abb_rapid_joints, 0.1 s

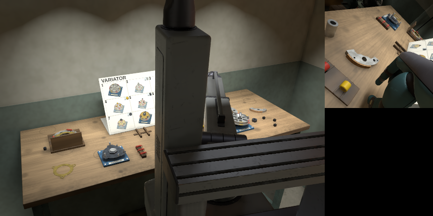R joints 20 84 299 30 -107 -125, 730 -158 903, 1 0 -100, -31 95 0, 9, tips 15 28 122, 15 67 123, 6 36 87, -9 31 78, -18 33 70. Torso joints 677. Base. Camera -586 327 1674, 87 -20 -46, -21 -98 2
MoveAbsJ [19.9,84.4,299.4,30.2,-107.0,-125.1], vmax, fine, tool0;
g_MoveTo 8.6;
Set_thumb [15.2,28.0,122.3];
Set_index [15.4,66.7,122.7];
Set_middle [6.0,36.4,87.2];
Set_ring [-8.6,31.4,77.9];
Set_little [-18.4,32.5,70.5];
Set_torso [676.9];
Set_base [0.0,0.0,0.0];

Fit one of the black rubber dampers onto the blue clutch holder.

MoveAbsJ [20.0,84.4,300.0,30.2,-107.0,-125.2], vmax, fine, tool0;
g_MoveTo 9.0;
Set_thumb [15.3,28.0,122.4];
Set_index [15.3,66.9,122.7];
Set_middle [6.0,37.1,86.6];
Set_ring [-8.6,31.2,77.2];
Set_little [-17.8,32.9,70.9];
Set_base [7.8,-38.2,0.0];
